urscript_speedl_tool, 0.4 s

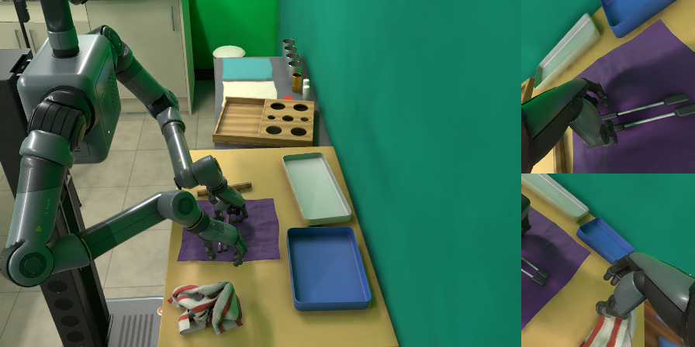R -89 969 928, 1 100 -1, 100 -1 7, 44, tips 17 16 123, 26 77 125, 6 77 125, -15 77 121. L -97 1067 1169, -25 97 -1, -91 -24 -33, 13, tips 17 -26 107, 26 -68 109, 6 -44 72, -13 -41 63. Base. Camera 1077, 0 60 80, 100 -1 0

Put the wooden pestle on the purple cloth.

speedl(in_tool([0.000, 0.000, 0.000, 0.00, 0.00, 0.00]), a=5) # right
rq_move(138) # right
set_thumb([0.000, 0.000, 0.000]) # right
set_index([0.000, 0.000, 0.000]) # right
set_middle([0.000, 0.000, 0.000]) # right
set_ring([0.000, 0.000, 0.000]) # right
speedl(in_tool([-0.035, 0.019, -0.098, 0.26, 0.03, 0.35]), a=5) # left
rq_move(204) # left
set_thumb([0.000, 0.000, 0.000]) # left
set_index([0.000, 0.000, 0.000]) # left
set_middle([0.000, 0.001, 0.006]) # left
set_ring([0.000, 0.000, 0.004]) # left
set_base([0.000, 0.000, 0.000])
